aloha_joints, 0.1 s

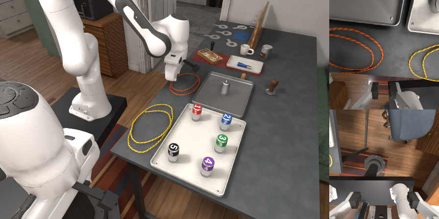R joints 32 -31 -8 147 -4 64 26, 409 -213 1088, 0 1 -100, 0 -100 -1, 80. L joints -18 -10 -2 152 0 39 -24, 448 501 939, -1 -1 -100, -8 -100 1, 18. Camera 644 -342 1528, -21 70 -68, 96 29 0
[-0.316, -0.177, -0.035, 2.654, -0.007, 0.675, -0.422, 0.23, 0.556, -0.548, -0.145, 2.560, -0.076, 1.121, 0.461, 1.00]

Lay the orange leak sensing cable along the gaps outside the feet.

[-0.309, -0.083, -0.038, 2.653, -0.001, 0.574, -0.435, 0.23, 0.512, -0.595, -0.183, 2.590, -0.113, 1.140, 0.406, 1.00]
